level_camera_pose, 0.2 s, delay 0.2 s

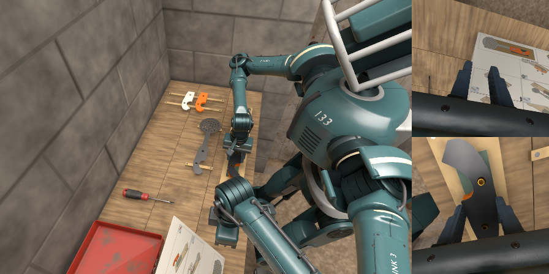R 132 827 616, 0 100 -1, -97 0 25, 46. L 56 638 231, -1 100 0, -18 0 -98, 26. Base. Camera 878, 1 75 66, 100 -1 0
R533707404500600499403500525046 L514659308499600500482500402026 B500500500

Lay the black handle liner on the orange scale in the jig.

R533708404500600499403500525036
